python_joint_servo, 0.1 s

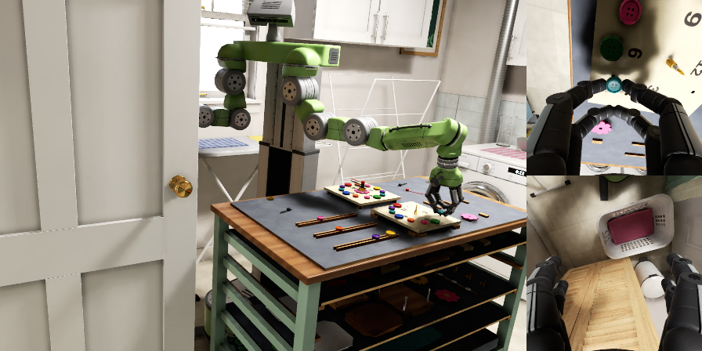R joints 20 -14 96 34 68 -157 -12, 477 -338 80, 0 0 -100, 49 87 0, 126, tips 18 -74 147, 18 74 147, -18 74 147, -18 -74 147. L joints 89 46 36 24 36 -131 42, 47 798 68, -19 1 -98, -7 -100 0, 15, tips 18 15 146, 18 -16 146, -18 -6 142, -18 6 142. Torso joints 692. Base. Camera 1427 1282 522, -71 -65 -27, -69 72 6
right.servo_j([0.346, -0.245, 1.678, 0.599, 1.192, -2.747, -0.211])
right.gripper.move(0.126)
right.move_thumb(0.018, -0.074, 0.147)
right.move_index(0.018, 0.074, 0.147)
right.move_middle(-0.018, 0.074, 0.147)
right.move_ring(-0.018, -0.074, 0.147)
left.servo_j([1.547, 0.800, 0.621, 0.412, 0.636, -2.292, 0.738])
left.gripper.move(0.015)
left.move_thumb(0.018, 0.015, 0.146)
left.move_index(0.018, -0.016, 0.146)
left.move_middle(-0.018, -0.006, 0.142)
left.move_ring(-0.018, 0.006, 0.142)
torso.move(0.692)
base.move(0.000, 0.000, 0.000)

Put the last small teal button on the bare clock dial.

right.servo_j([0.345, -0.248, 1.680, 0.600, 1.192, -2.747, -0.210])
left.servo_j([1.555, 0.803, 0.607, 0.412, 0.643, -2.273, 0.725])
left.gripper.move(0.000)
left.move_thumb(0.018, 0.003, 0.141)
left.move_index(0.018, 0.002, 0.139)
left.move_middle(-0.018, 0.001, 0.139)
left.move_ring(-0.018, -0.001, 0.139)
